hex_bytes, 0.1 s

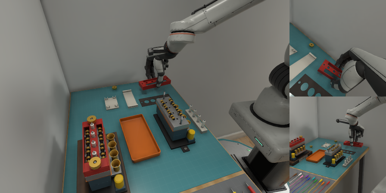R 53 408 693, -1 100 2, -41 -2 91, 48, tips 22 31 176, 33 100 178, 9 100 178, -14 58 81, -31 59 73. Base. Camera 462, 1 59 81, 100 -1 0

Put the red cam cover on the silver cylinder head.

82F77F7197FE8066E7C20800800800800800800800800800800800800800800800800800800
